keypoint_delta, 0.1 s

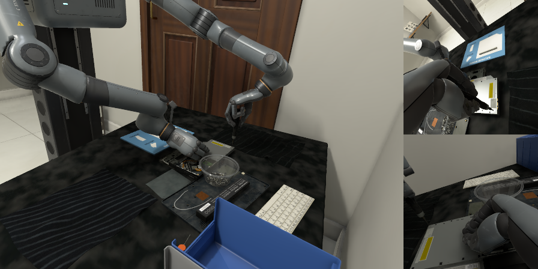R 40 428 750, 64 63 45, 58 0 -82, 0, tips 18 38 122, 24 50 125, 6 44 71, -13 40 63. L 152 336 813, -7 100 -6, 100 6 -4, 7, tips 17 -34 123, 24 -57 124, 6 -59 124, -14 -43 56. Base. Camera 960, 3 44 90, 100 -7 0

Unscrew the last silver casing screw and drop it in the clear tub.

R500502500499502499499502499t498501500i500503500m500500501r500500500 L498502502495500497511501503t505465483i499519492m500520489r500500500 B500500500
